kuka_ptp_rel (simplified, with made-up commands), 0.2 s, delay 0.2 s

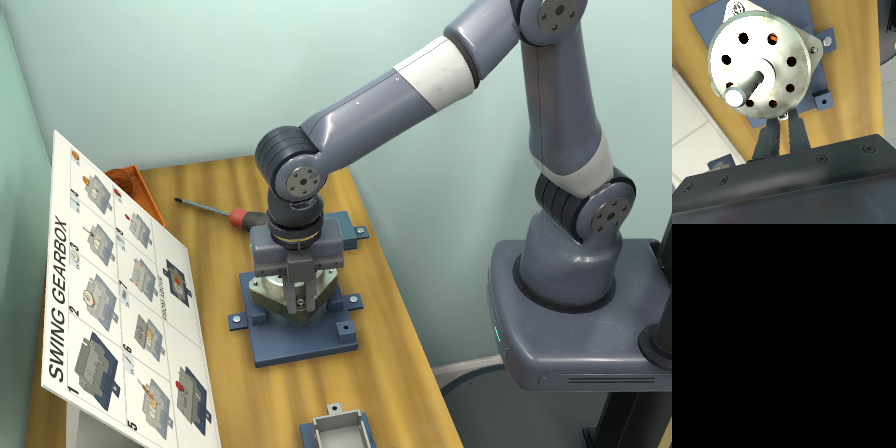R joints -24 29 81 0 70 105, 476 184 84, 0 -1 -100, -99 -16 1, 14. Torso joints 419. Base. Camera 417 885 791, 1 -77 -63, -100 0 -1

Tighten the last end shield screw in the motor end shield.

PTP_REL {A1 -0.11, A2 0.03, A3 -0.03, A4 0.05, A5 0.05, A6 -0.87}
GRIP(6.6)
